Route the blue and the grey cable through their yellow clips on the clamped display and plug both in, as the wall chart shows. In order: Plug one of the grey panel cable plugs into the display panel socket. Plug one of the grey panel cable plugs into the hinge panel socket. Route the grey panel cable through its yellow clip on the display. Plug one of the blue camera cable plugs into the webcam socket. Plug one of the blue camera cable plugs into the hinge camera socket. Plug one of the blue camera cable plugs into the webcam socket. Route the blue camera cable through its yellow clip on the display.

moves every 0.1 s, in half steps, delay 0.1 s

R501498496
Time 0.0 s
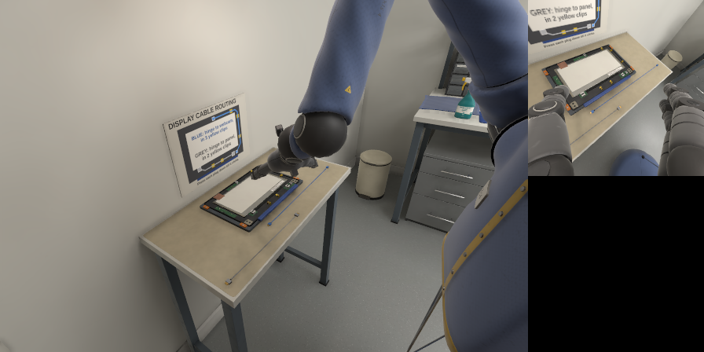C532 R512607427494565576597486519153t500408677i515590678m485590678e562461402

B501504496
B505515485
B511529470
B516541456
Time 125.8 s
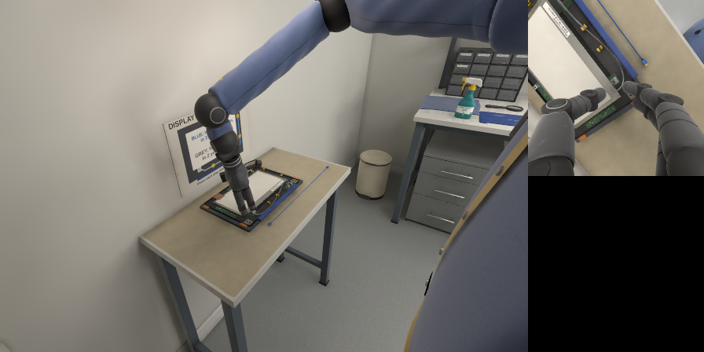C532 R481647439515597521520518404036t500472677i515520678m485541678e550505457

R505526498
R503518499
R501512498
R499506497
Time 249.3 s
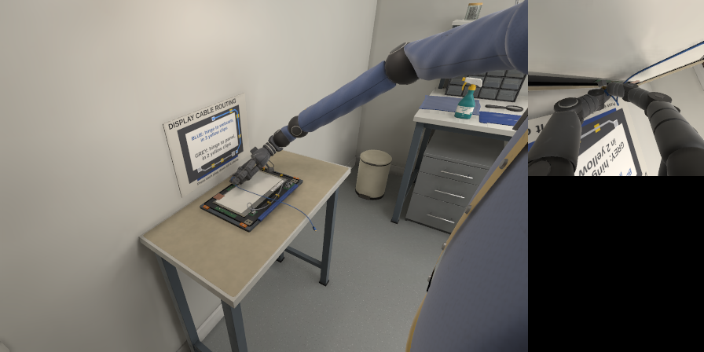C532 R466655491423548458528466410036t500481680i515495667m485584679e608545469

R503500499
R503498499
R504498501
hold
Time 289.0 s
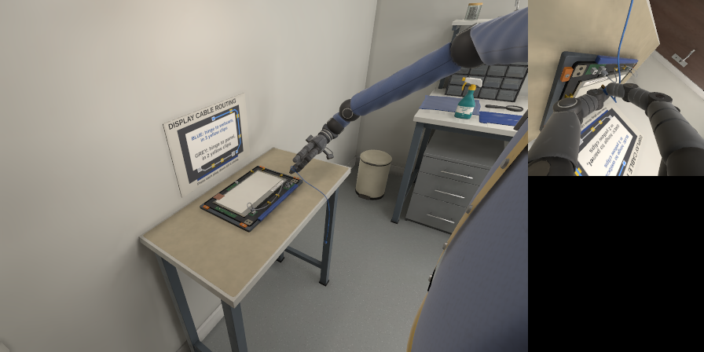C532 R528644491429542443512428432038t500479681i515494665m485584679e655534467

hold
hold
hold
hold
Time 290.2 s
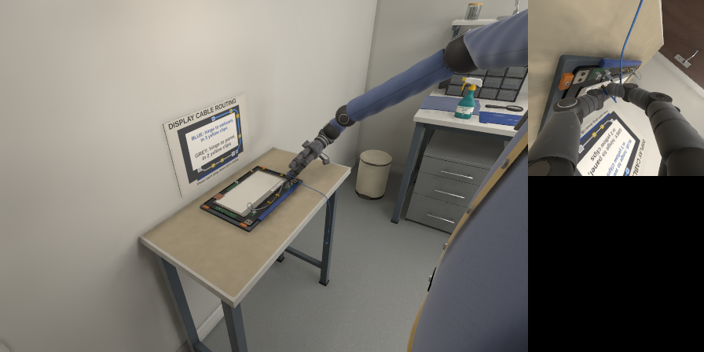C532 R524650489429542443512428432038t500479681i515494665m485584679e651538467

R488510487
R491506490
R494502493
hold
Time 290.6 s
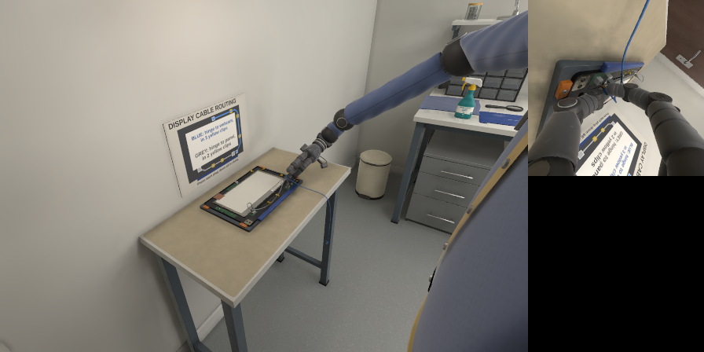C532 R522653487429542443512428432038t500479681i515494665m485584679e649541467

R499496497
hold
hold
R501498496
R501500496
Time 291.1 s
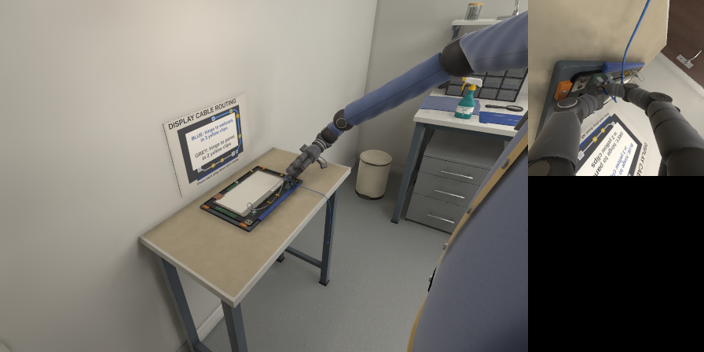C532 R522653487429542443512428432038t500479681i515494665m485584679e649541467

hold
R499500497
hold
hold
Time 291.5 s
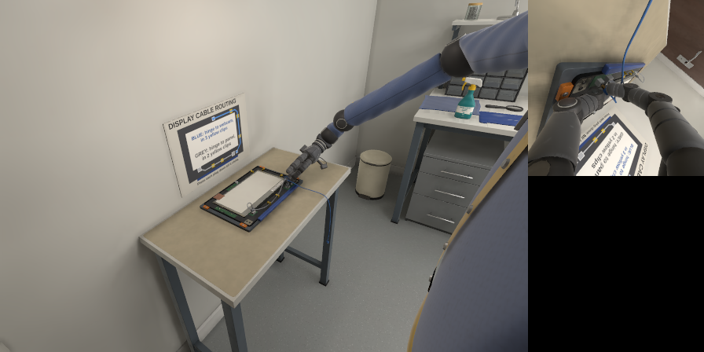C532 R522653487429542443512428432038t500479681i515494665m485584679e648541467

hold
R503496497
hold
R503498499
hold
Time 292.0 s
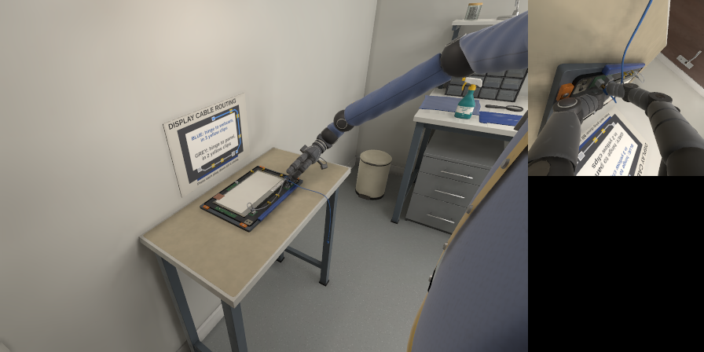C532 R522653487429542443512428432038t500479681i515494665m485584679e649541467

R499500497
hold
hold
hold
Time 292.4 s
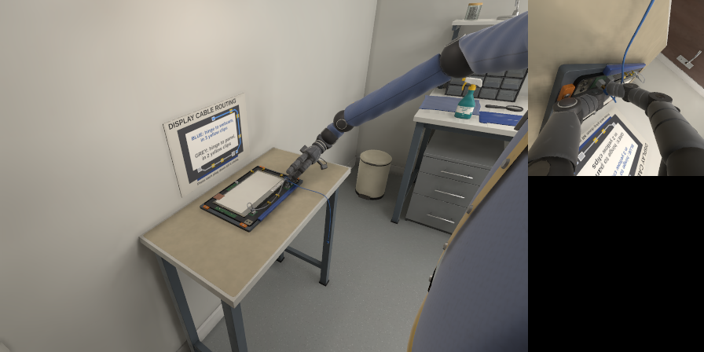C532 R522654487429542443512428432038t500479681i515494665m485584679e648541467

hold
hold
R500498496
R498498495
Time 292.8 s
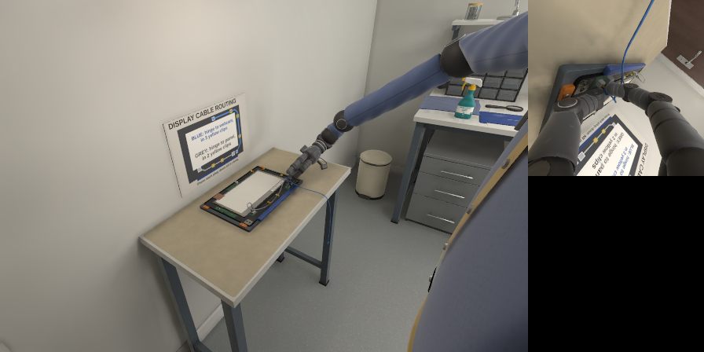C532 R522654487429542443512428432038t500479681i515494665m485584679e648541467

hold
R497496497
R497496497
hold
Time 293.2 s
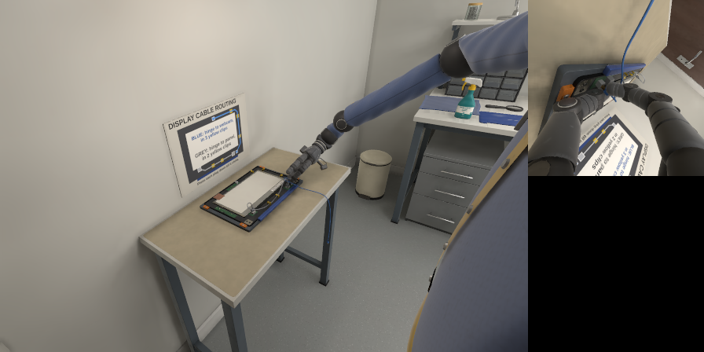C532 R522654487429542443512428432038t500479681i515494665m485584679e648541467

hold
hold
hold
R499498497
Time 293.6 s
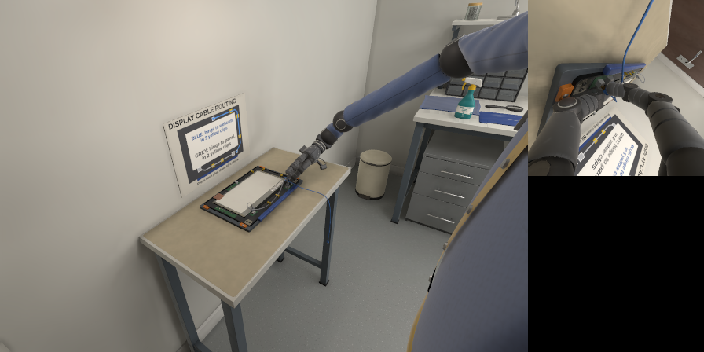C532 R521654487429542443512428432038t500479681i515494665m485584679e648541467

hold
hold
hold
hold
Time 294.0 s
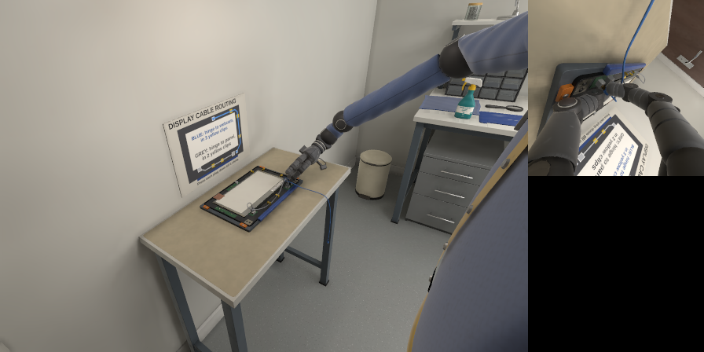C532 R521654487429542443512428432039t500479681i515495665m485584679e648542467

hold
R499496497
hold
R498496499
hold
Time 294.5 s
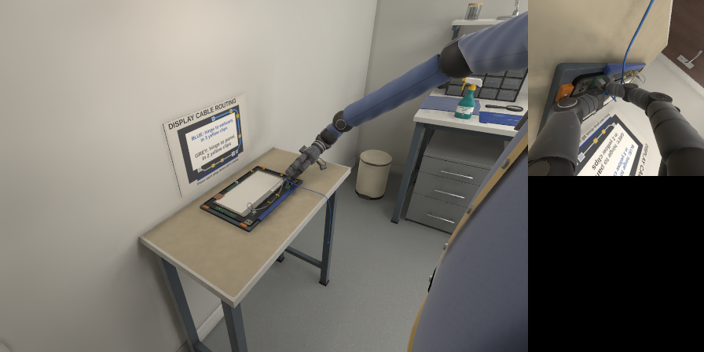C532 R521654487429542443512428432039t500479681i515495665m485584679e648542467

hold
hold
hold
R497498497
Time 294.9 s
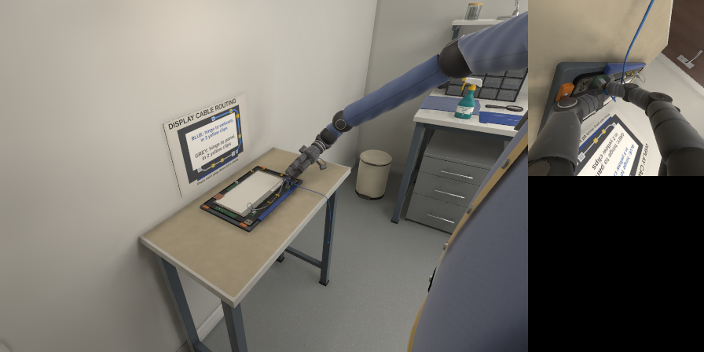C532 R521654487429542443512428432039t500479681i515495666m485584679e648542467

R498498495
hold
R500496496
hold
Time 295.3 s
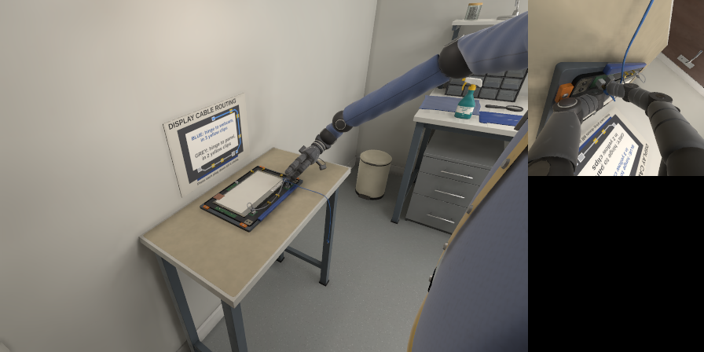C532 R521654487429542443512428432039t500479681i515495666m485584679e648542467

R500496496
hold
hold
hold
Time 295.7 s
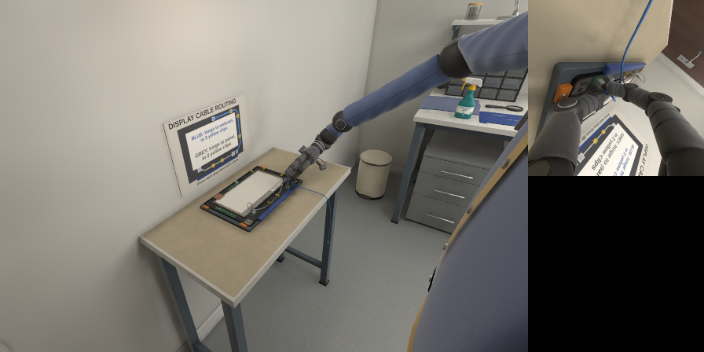C532 R521654487429542443512428432039t500479681i515495666m485584679e648542467

R500498496
hold
hold
R499498497
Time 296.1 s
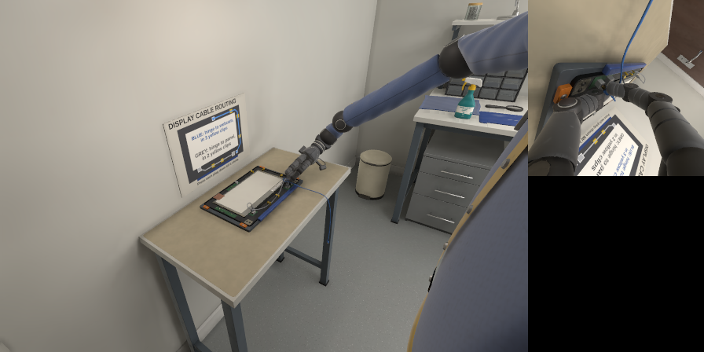C532 R521654487429542443512428432039t500479681i515495666m485584679e648542467

hold
hold
R501498496
hold
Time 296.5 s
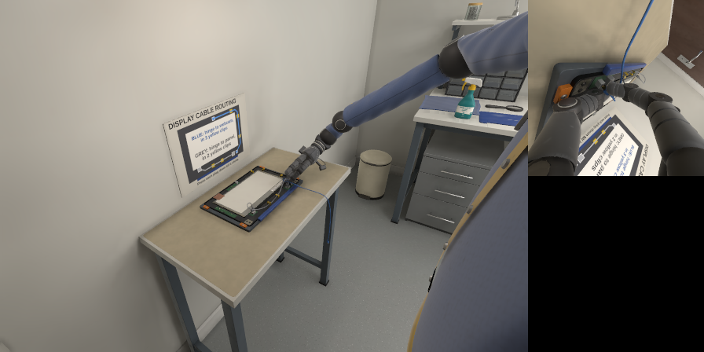C532 R520654487429542443512428432039t500479681i515495666m485584679e647542467

hold
Ri500502503
Ri500503504
R501498498498500506500i500504505
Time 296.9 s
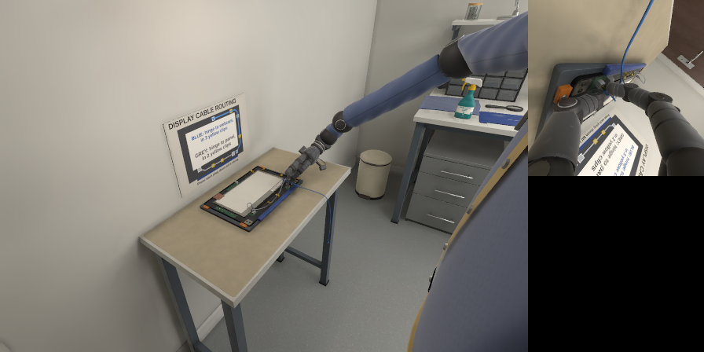C532 R521654487429542443512428431039t500479681i515495666m485584679e648542467

R501498496496500509500i500504504
R503500497496500511500i500504503
R504500495494500510500i500503501
R502502494494500510500i500498498
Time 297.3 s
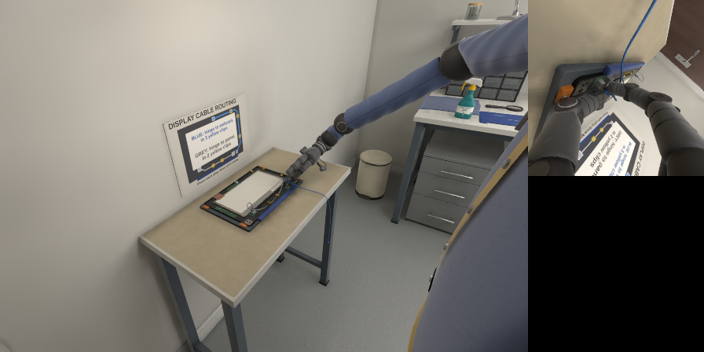C532 R521654487427538443516428432039t500480681i515497669m485584679e648544466

R502502494493500512500i500496495
Ri500494494
Ri500493493
Ri500493494
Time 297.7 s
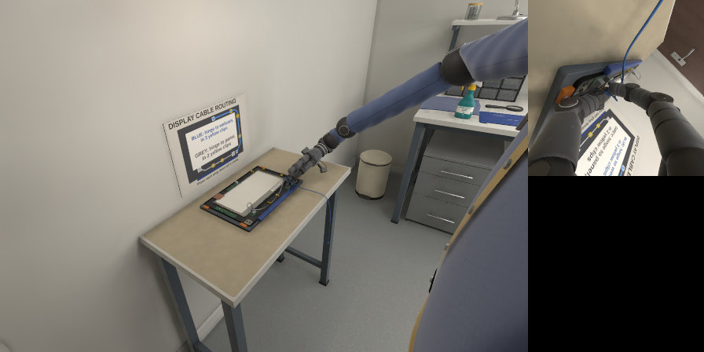C532 R522653487425533442520429433038t500481681i515497667m485584679e649547465

Ri500493497
hold
hold
hold
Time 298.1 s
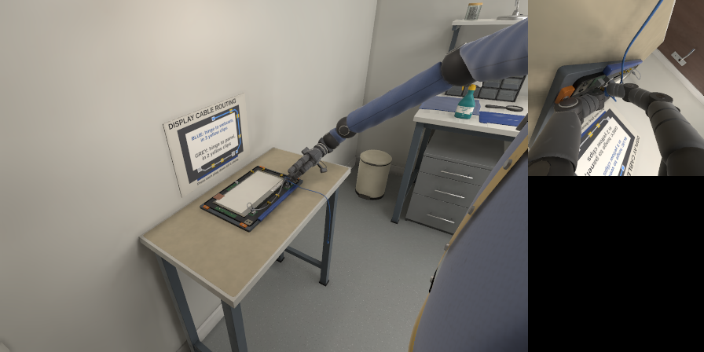C532 R522653487425533442520429433037t500480681i515494665m485584679e649547465

R500504496498500499500
R498502493501500496500
R498500493502500494500
R498496493504500495500i500503502
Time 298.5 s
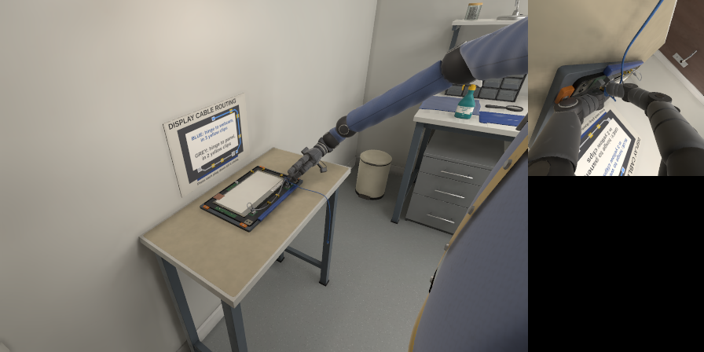C532 R521654487426536443519430431038t500479681i515494665m485584679e650546466

R500496496506500496500i500506504
R500494496506500496500i500508506
Ri500507506
R500494496i500504504
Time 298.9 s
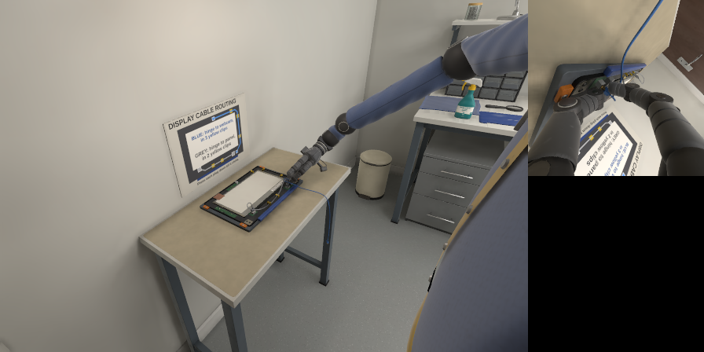C532 R521654486427541445516432428040t500479681i515498668m485584679e650542466

R498496495501500498500i500501502
Ri500498499e485496505
R497496497i500495496
Ri500494494
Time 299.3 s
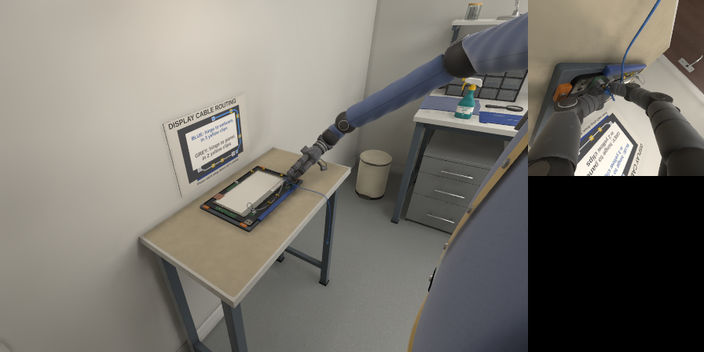C532 R522654486428542445515432428040t500479681i515498670m485584679e650541467

Ri500494494
Ri500494494
Ri500496496
Ri500498499
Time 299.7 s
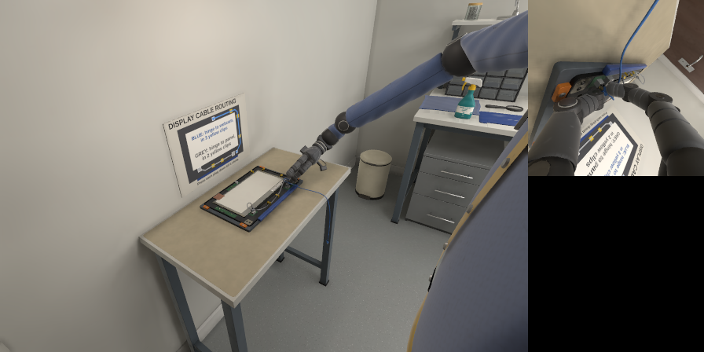C532 R521654486428542445515432428038t500479681i515494665m485584679e650540467

Ri500501503
Ri500503506
hold
hold
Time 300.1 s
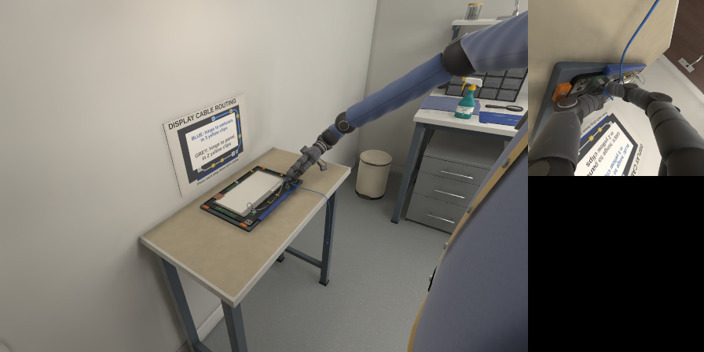C532 R521654486428542445515432428039t500479681i515496668m485584679e650540467

R501488498i500499498
R499482502i500499496
R499478508i500501496
R497480514i500500496
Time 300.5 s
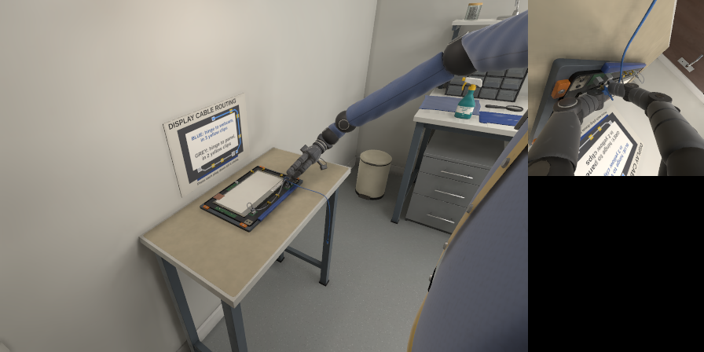C532 R521652487428542445515432428039t500479681i515496668m485584679e650540467

R494482521
R492484527i500499500
R492486531i500498503
R491486533i500495502
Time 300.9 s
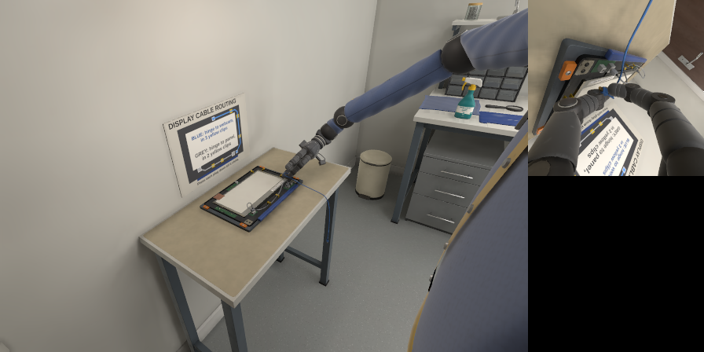C532 R520649491428542445515432428038t500480681i515497664m485584679e648539468

R492488538504500500500i500496503
R493490540507500498500i500499501
R496494539509500499500i500502501
R497498540510500497500i500504499
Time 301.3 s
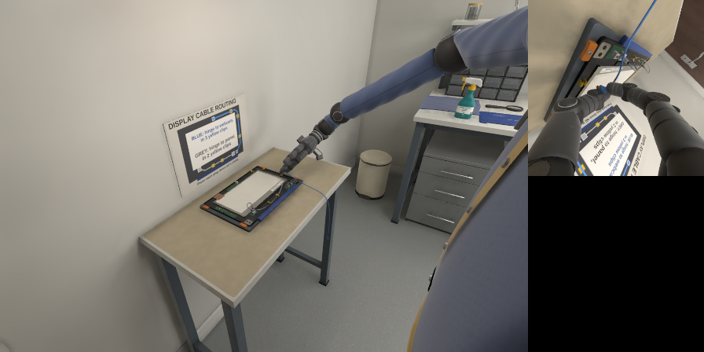C532 R519647500428543446515434427037t500480681i515494668m485584679e643538469

R499500542512500496500i500505499
R499500542514500497500i500502499
R499502540514502497500i500499500
R499502540514502497500
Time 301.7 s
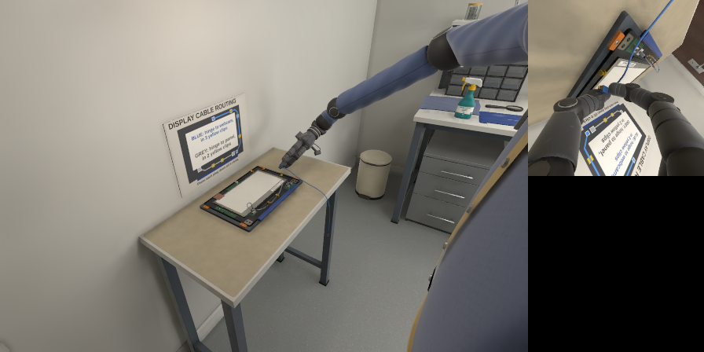C532 R518649510429549450514440421039t500480681i515498667m485584679e637536470

R499502540514502497500
R499502540515502495500
R499502540512500496500
R498504538511500498500
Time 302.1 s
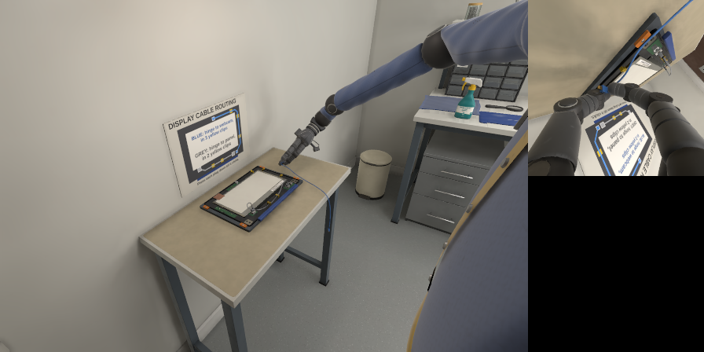C532 R518650518429555455512447416038t500480681i515497667m485584679e634534471

R499510532510502497500
R497510525
R497508518503500499500
R499508515503500499500
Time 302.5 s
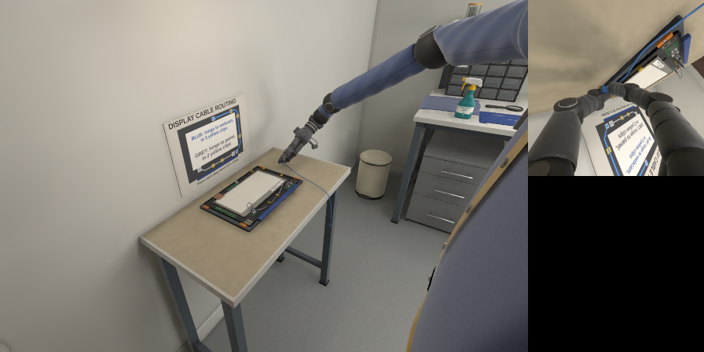C532 R518652526430558459511452413038t500480681i515497667m485584679e629535471

R498504510
R499502504
hold
hold
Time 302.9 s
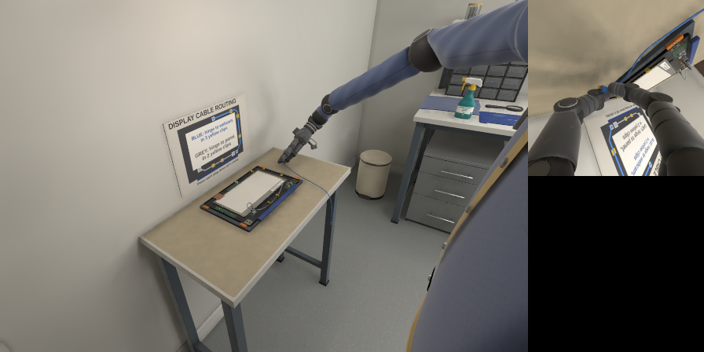C532 R518654529430559459511452413038t500480681i515497667m485584679e625537471

hold
hold
hold
hold
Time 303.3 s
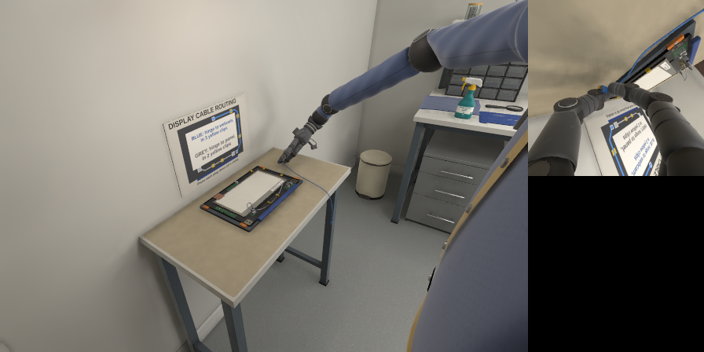C532 R518654529430559459511452413038t500480681i515497667m485584679e625537471

R499496515500504500500
R499498532500510500500
R497500540500512500500
R499502540500512500500
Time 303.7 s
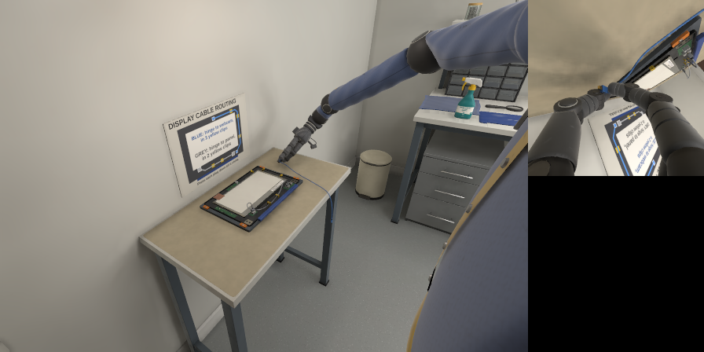C532 R517654532429559461508452413038t500480681i515497667m485584679e624538471

R496500537502512501500
R497500535502512501500
R499502532500512500500
R499502530500510500500
